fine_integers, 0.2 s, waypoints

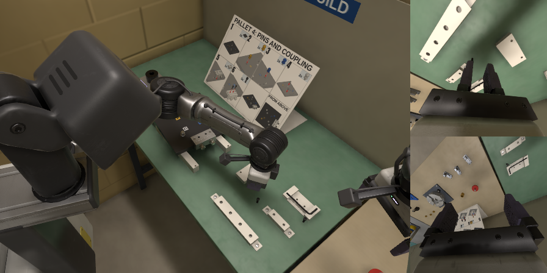R 624 -56 345, 0 0 -100, 0 100 0, 94. L 520 216 93, -6 3 -100, 53 85 0, 24. Base. Camera 258 -191 847, 17 62 -77, 96 -27 0
62426,-5563,34546,-22,-31414,16,9400,52022,21563,9257,-8453,-29562,-257,2393,0,0,0

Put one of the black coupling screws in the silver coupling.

62377,-5531,34515,-21,-31412,0,9400,52795,19706,6860,-7142,-30438,-83,2393,4,-16,-4
